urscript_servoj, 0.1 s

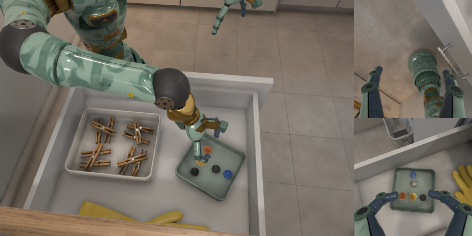R joints 121 20 -114 65 105 -52 106, 614 -52 119, 48 24 -84, 45 -89 0, 37, tips 0 -24 84, 0 24 85. L joints 106 49 -67 103 -79 115 -32, 408 182 172, 0 0 -100, 0 -100 0, 83, tips 0 50 96, 0 -49 97. Torso joints 202. Camera 730 -233 591, -40 30 -87, 63 78 -1
servoj([2.1043, 0.3410, -1.9890, 1.1264, 1.8394, -0.9000, 1.8538]) # right
rq_move(141) # right
set_thumb([0.000, -0.024, 0.084]) # right
set_index([0.000, 0.024, 0.085]) # right
servoj([1.8569, 0.8562, -1.1720, 1.8055, -1.3856, 2.0110, -0.5670]) # left
rq_move(0) # left
set_thumb([0.000, 0.050, 0.096]) # left
set_index([0.000, -0.049, 0.097]) # left
set_torso([0.202])

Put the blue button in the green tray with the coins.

servoj([2.1265, 0.3545, -1.9772, 1.1423, 1.8500, -0.9348, 1.8529]) # right
rq_move(140) # right
